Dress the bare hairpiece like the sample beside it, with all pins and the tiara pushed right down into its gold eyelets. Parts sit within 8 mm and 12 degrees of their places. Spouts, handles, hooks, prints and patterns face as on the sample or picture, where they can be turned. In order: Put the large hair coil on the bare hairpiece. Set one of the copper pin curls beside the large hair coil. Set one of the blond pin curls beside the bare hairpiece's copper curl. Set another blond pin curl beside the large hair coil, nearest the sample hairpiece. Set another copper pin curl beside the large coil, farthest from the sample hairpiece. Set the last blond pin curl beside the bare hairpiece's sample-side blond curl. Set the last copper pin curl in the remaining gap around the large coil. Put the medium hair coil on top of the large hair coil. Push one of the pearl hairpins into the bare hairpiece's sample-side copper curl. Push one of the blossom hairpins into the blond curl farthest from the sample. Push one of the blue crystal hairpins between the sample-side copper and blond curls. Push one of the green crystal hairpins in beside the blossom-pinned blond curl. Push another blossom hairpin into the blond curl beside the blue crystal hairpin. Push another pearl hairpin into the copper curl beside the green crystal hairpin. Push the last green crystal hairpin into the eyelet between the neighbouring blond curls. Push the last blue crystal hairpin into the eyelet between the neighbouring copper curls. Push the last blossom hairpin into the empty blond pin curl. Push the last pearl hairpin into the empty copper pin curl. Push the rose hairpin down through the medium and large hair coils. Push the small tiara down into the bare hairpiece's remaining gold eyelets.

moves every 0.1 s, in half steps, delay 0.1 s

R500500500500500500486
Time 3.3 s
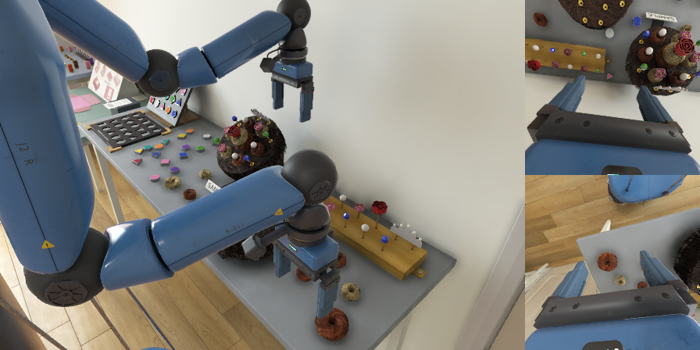C532 R512623352500600500441500581094e437579329 L515588462500600500441500581094e442554439

R508506502
R519514504500498500500
R538530506
R557548511500496500500
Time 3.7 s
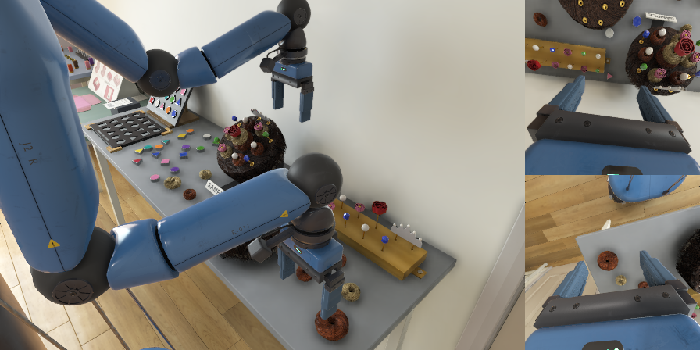C532 R515625353500600500441500581086e438579330 L515589462500600500441500581094e442554439

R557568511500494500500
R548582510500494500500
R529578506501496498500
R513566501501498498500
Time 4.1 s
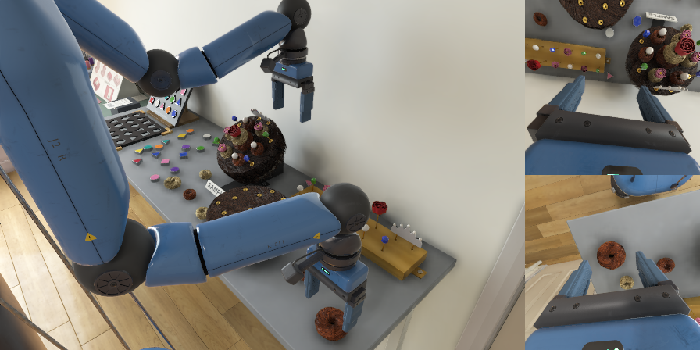C532 R526641355499600500438500578080e449579333 L515589462500600500441500581094e442554439

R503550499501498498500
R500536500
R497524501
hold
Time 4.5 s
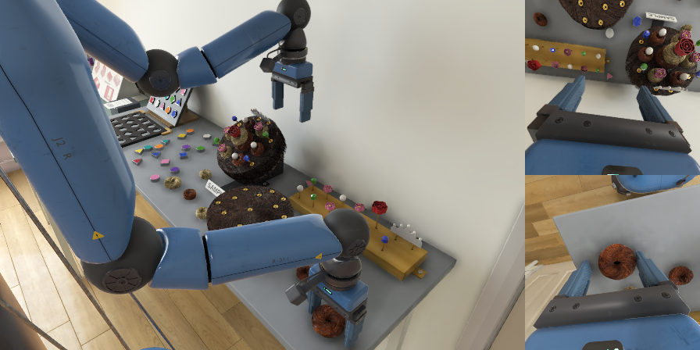C532 R527652355500600500437500578080e451579333 L515589462500600500441500581094e442554439

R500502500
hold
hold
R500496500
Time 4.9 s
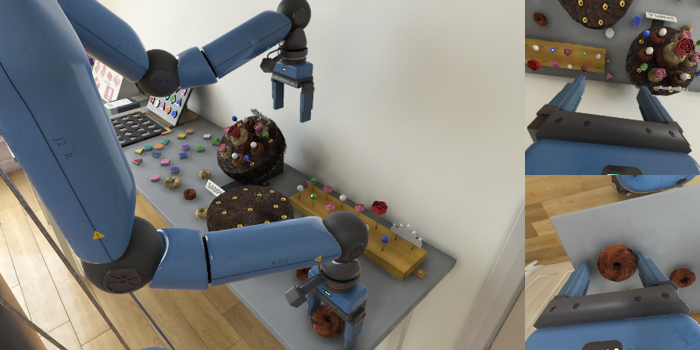C532 R527652355500600500437500578080e451579333 L515589462500600500441500581094e442554439

R500488500
R498480499
R493470503
R489470510
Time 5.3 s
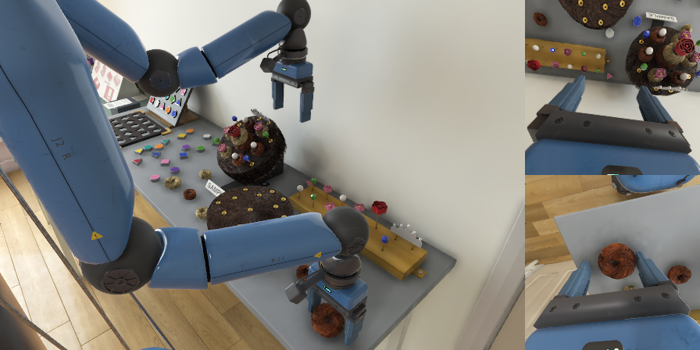C532 R527649355500600500437500578080e451579333 L515589462500600500441500581094e442554439

R492494509
R496522502
R500530500
R500524500
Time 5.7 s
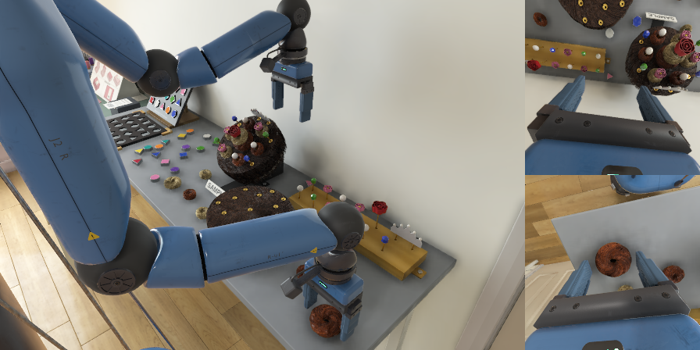C532 R525650356500600500437500578080e450579333 L515589462500600500441500581094e442554439

R500514500
hold
hold
hold
hold
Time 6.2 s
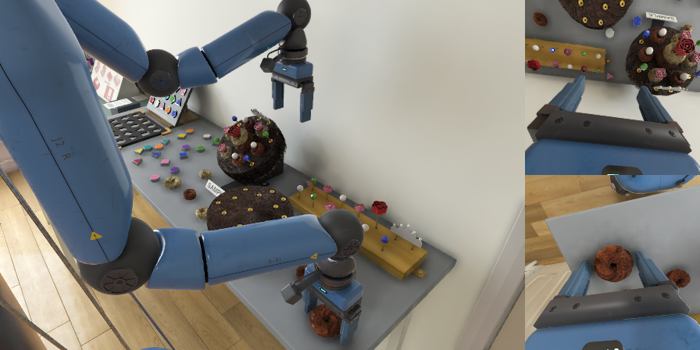C532 R525652356500600500437500578080e450579333 L515589462500600500441500581094e442554439

R500500500498500499475 L500498500500500500460
L500498500500500500460
L500500500500500500460
L498500499500500500466
hold
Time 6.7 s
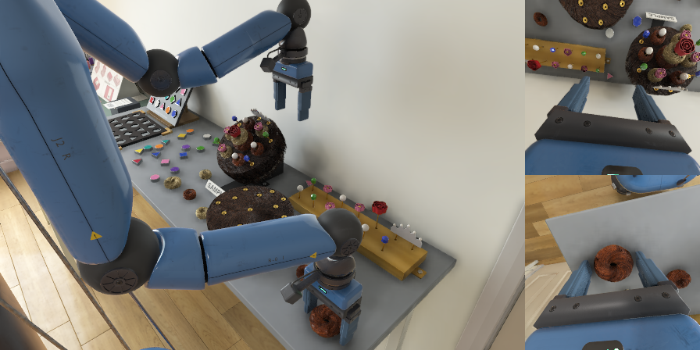C532 R525652356500600500437501578073e450579333 L515589462500600500441500581071e442554439

hold
R500496500 L498500499
R500484500500500500493 L488508493501500498500
R499468502 L477518484
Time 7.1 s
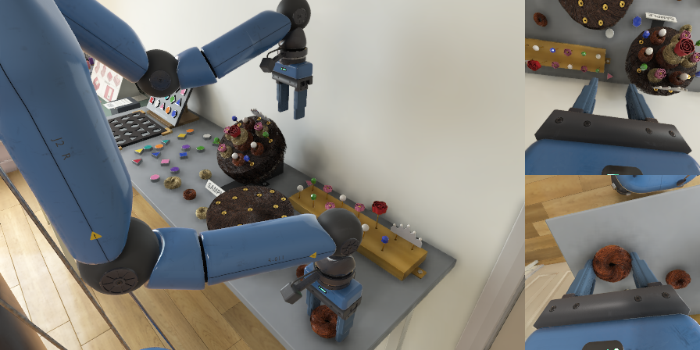C532 R525651356500600500437501578062e450579333 L515589462500600500441500581052e441555438

R495444509 L458532473502498497500
R487424518 L441542462503498495500
R477420535 L428550457506498494500
R465428554 L422554458506498494500
